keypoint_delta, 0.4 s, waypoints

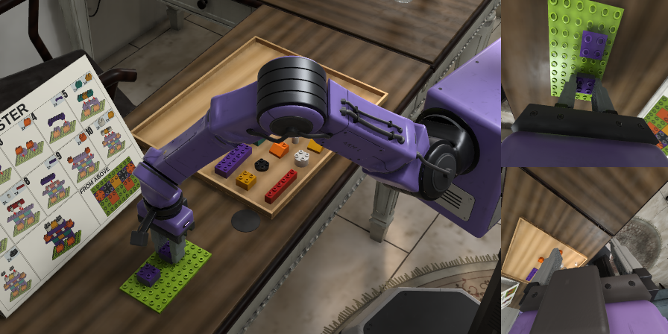R 306 767 1538, 0 100 0, 98 0 21, 94. L -152 1043 815, 0 100 0, -82 0 57, 30. Camera 1069, 0 71 70, 100 0 0

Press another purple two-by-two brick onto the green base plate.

R499500500501500499501500499 L499501500493500505511500493
